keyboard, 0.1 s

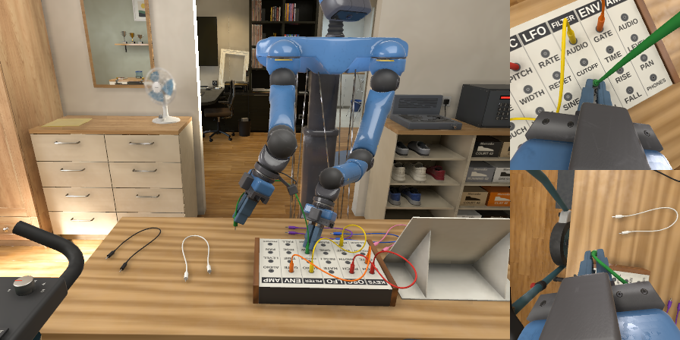R -37 424 778, -48 87 -14, -26 1 97, 10. L 176 587 897, -33 84 -43, -79 0 61, 10. Base. Camera 1469, 0 35 94, 100 -1 0

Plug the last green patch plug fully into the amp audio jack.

R> x10 L> x10
